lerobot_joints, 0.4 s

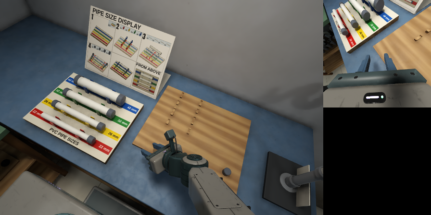R joints 78 51 49 129 15 29 -108, 413 -76 877, 23 68 -70, 86 -47 -18, 41. Torso joints 536. Base. Camera 209 -159 1493, 53 17 -83, 43 -90 9
{"j1.pos": 78.2, "j2.pos": 50.9, "j3.pos": 48.6, "j4.pos": 129.4, "j5.pos": 14.7, "j6.pos": 29.3, "j7.pos": -108.1, "grip.pos": 37, "t1.pos": 536.0, "forward.pos": 0.0, "left.pos": 0.0, "turn_left.pos": 0.0}

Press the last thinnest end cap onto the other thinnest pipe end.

{"j1.pos": 85.7, "j2.pos": 52.9, "j3.pos": 47.1, "j4.pos": 121.7, "j5.pos": 16.9, "j6.pos": 29.0, "j7.pos": -108.9, "grip.pos": 37, "t1.pos": 535.7, "forward.pos": 0.0, "left.pos": 0.0, "turn_left.pos": 0.0}
